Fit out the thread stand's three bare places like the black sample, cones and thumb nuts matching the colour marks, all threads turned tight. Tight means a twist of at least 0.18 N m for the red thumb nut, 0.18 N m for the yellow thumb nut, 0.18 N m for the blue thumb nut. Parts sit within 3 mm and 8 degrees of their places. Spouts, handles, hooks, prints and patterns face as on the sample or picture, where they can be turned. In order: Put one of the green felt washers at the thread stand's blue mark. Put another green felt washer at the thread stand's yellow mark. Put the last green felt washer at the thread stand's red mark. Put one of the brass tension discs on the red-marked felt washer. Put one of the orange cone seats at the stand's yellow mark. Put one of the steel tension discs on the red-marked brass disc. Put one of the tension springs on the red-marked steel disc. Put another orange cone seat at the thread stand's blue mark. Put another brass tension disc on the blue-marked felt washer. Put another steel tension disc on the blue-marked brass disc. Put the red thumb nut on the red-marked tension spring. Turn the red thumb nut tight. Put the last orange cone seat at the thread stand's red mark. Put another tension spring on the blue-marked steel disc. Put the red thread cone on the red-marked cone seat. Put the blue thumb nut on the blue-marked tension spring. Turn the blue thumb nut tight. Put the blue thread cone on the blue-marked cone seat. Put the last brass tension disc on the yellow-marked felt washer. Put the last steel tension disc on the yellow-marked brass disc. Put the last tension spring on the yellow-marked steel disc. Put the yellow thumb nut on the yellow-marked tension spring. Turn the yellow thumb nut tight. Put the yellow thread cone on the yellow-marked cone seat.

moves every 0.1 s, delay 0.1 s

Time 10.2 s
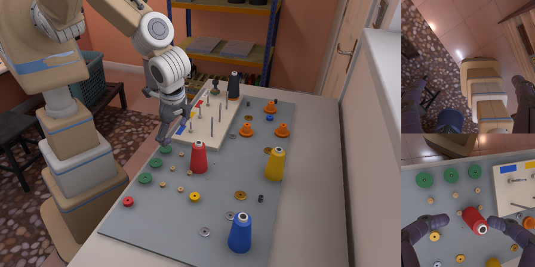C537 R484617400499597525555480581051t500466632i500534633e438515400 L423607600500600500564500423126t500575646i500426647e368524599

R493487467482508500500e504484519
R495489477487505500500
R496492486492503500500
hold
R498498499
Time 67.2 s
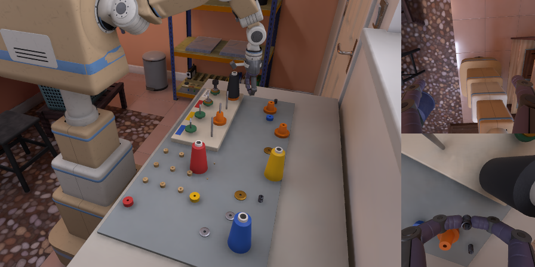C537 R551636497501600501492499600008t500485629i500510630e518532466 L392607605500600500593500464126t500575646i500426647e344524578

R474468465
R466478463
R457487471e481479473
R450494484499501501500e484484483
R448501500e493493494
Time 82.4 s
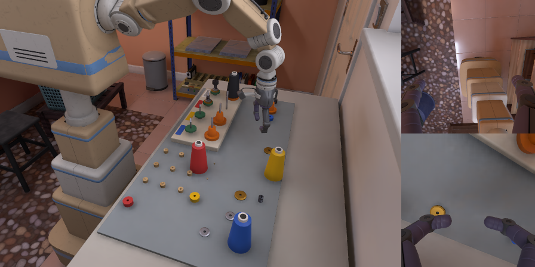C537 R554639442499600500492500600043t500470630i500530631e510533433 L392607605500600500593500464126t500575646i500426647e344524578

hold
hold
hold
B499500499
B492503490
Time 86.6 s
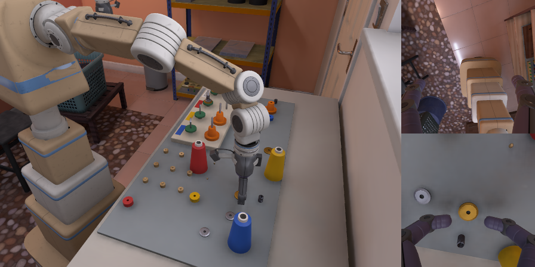C537 R529650379500600500514500599043t500470630i500530631e479552391 L397607579500600500581500442126t500575646i500426647e344524565

R497512500
R497509500
R496504500
R496500500
hold
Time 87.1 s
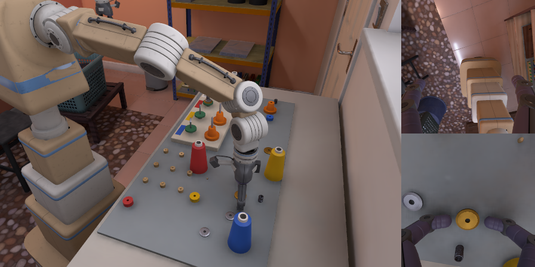C537 R529655379500600500514500599043t500470630i500529630e480556391 L397607579500600500581500442126t500575646i500426647e344524565

hold
Rt500507500i500495500
hold
Rt500506500
Rt500503500i500495500
Ri500495500
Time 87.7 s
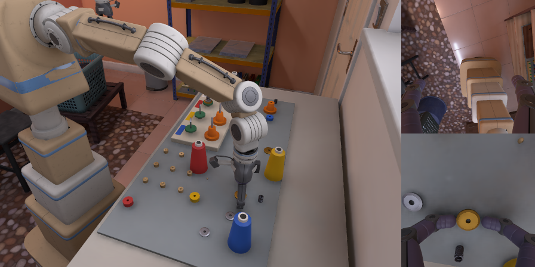C537 R529655379500600500514500599032t500476630i500525630e480556391 L397607579500600500581500442126t500575646i500426647e344524565

hold
Rt500498500i500499500
Rt500500499i500497499
Rt500501499i500496498
R497495499t500503499i500495498
R497490500t500502500i500496499
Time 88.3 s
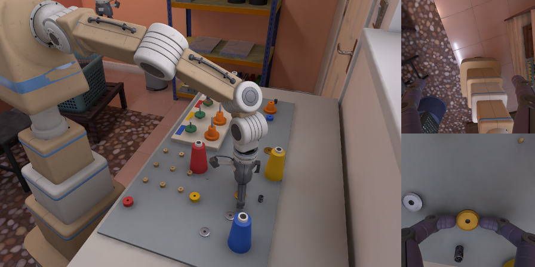C537 R529655379500600500514500599029t500476629i500522630e480556391 L397607579500600500581500442126t500575646i500426647e344524565

R497485503
R496482509t500502500
R494478520500500501500t500503499
R491476530
R489476538i500496499
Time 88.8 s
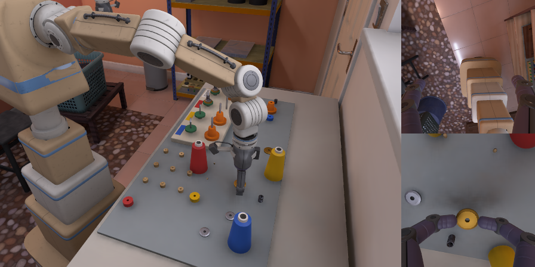C537 R528646385500600500514500599027t500477630i500521630e479549390 L397607579500600500581500442126t500575646i500426647e344524565

R487476541t500504498i500495498
R485477541i500494498
R483479541t500505498i500493498
R482481541501499500500i500492497
R480481541t500506498
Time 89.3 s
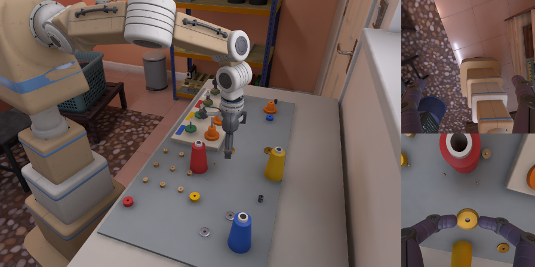C537 R521635408500600499514501599027t500477630i500521631e476539389 L397607579500600500581500442126t500575646i500426647e344524565

R477482540i500491496
R475483539e504495508
R473486538500499501500t500506497e505488513
R470489538e505487514
R467492538e506492514
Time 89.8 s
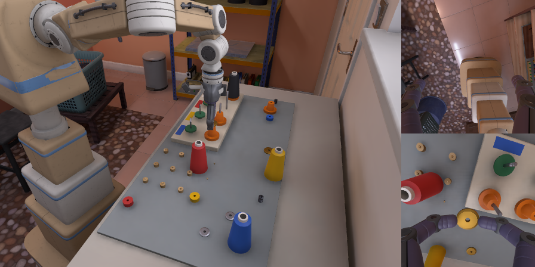C537 R509626430500600499513501599027t500477630i500521631e477535392 L397607579500600500581500442126t500575646i500426647e344524565

R466497535e508499513
R468506530
R474513522
R484515513
R492513505
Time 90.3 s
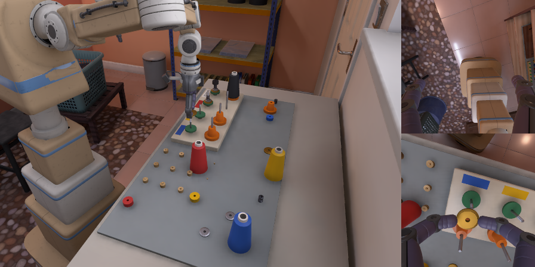C537 R493630447500600499513501599027t500477630i500521631e482535401 L397607579500600500581500442126t500575646i500426647e345524565

R497507501
hold
hold
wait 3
R499498499
R500498499
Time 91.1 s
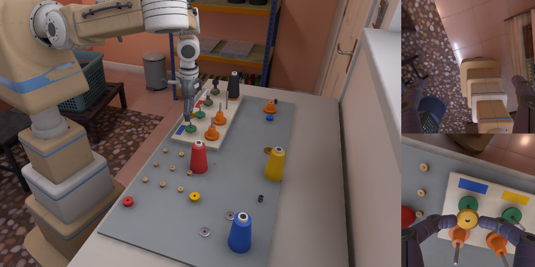C537 R493632447500600500513500599027t500477630i500521631e482537401 L397607579500600500581500442126t500575646i500426647e344524565

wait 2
R498498499
hold
R498499499
R498501500
R498502500
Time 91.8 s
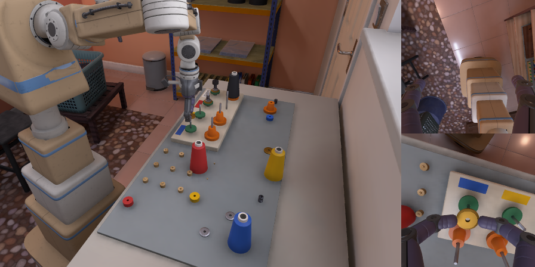C537 R493633447500600500513500599027t500477630i500521631e483537402 L397607579500600500581500442126t500575646i500426647e344524565

R498503499
R498507499
R498511499
R499515499
R499518499
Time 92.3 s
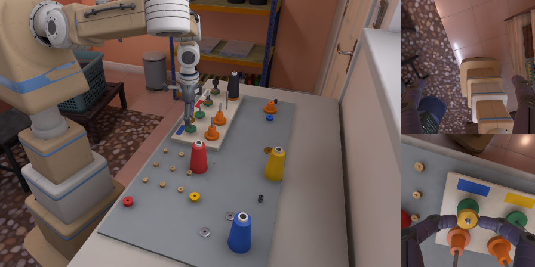C537 R493638447499600500513500599027t500477630i500521631e484539403 L397607579500600500581500442126t500575646i500426647e344524565

R498515499
R498509500
hold
R498499499
hold
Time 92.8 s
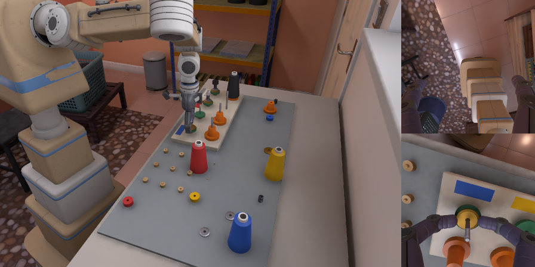C537 R493644447500600500513500599027t500478630i500521631e485541405 L397607579500600500581500442126t500575646i500426647e344524565

R499498499
Rt500505498i500493498
Rt500502499i500498499
R498497499t500499500i500501500
R498496499t500496500i500503500
R499495500t500494500i500506500
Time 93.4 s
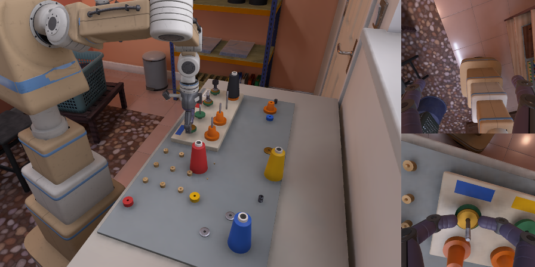C537 R493644447500600500513500599027t500477630i500521631e485541405 L397607579500600500581500442126t500575646i500426647e344524565

R499488500t500494500i500507500
R500479498
R504471490
R510468482500499499500
R517473471e485486479
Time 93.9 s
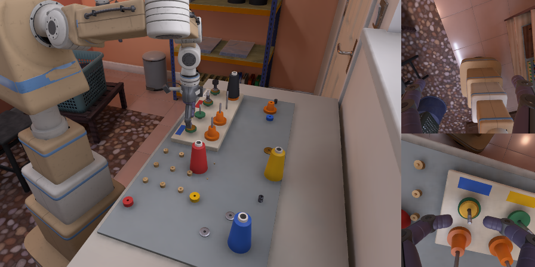C537 R494636446500600500513500599041t500471630i500528631e483540400 L397607579500600500581500442126t500575646i500426647e344524565

R523481461500500500500e483477483
R524488454
R522493453
R519497452
R516500451
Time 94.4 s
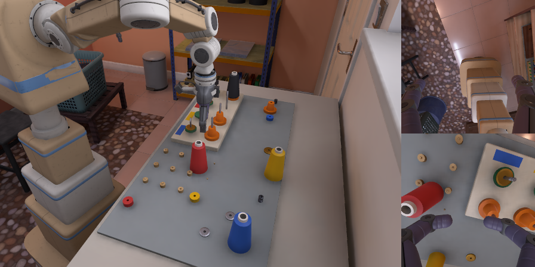C537 R508627423500600501512499599041t500471630i500529631e472528389 L397607579500600500581500442126t500575646i500426647e344524565

R512502450
R509503449
R505505449
R502506450
R498508449
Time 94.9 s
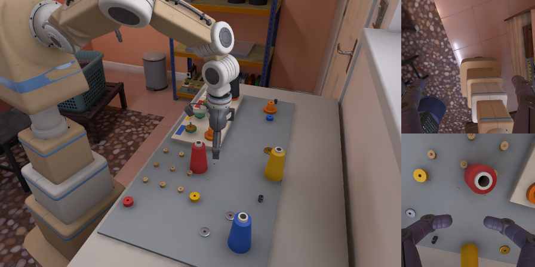C537 R514630395500600501512499599041t500471630i500529631e468527385 L397607579500600500581500442126t500575646i500426647e344524565

R495509449
R492511450
R489512451
R486514453
R484517454
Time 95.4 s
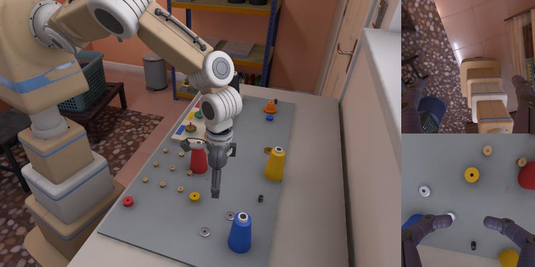C537 R511636370500600501512499599041t500471630i500529631e466530381 L397607579500600500581500442126t500575646i500426647e344524565

R484519460
R486519468
R490516479
R494512489
R497506496
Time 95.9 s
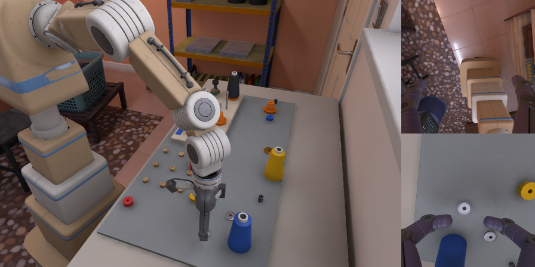C537 R504647351500600501512499599041t500471630i500529631e465540377 L397607579500600500581500442126t500575646i500426647e345524565

hold
hold
hold
R498505500t500502500i500499500
R498512501t500505499i500496498
